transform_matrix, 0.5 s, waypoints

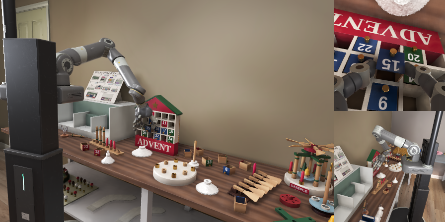R 461 -360 172, 48 -11 -87, 11 99 -7, 37, tips 0 -31 176, 30 95 176, 0 29 178, -30 95 176. Base. Camera -847 -867 517, 95 28 -16, 29 -96 5
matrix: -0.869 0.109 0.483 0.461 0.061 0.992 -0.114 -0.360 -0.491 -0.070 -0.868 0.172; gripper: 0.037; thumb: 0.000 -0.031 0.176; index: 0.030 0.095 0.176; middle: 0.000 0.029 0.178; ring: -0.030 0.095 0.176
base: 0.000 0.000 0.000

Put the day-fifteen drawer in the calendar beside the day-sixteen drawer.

gripper: 0.043; thumb: 0.000 -0.035 0.176; index: 0.030 0.094 0.176; middle: 0.000 0.033 0.179
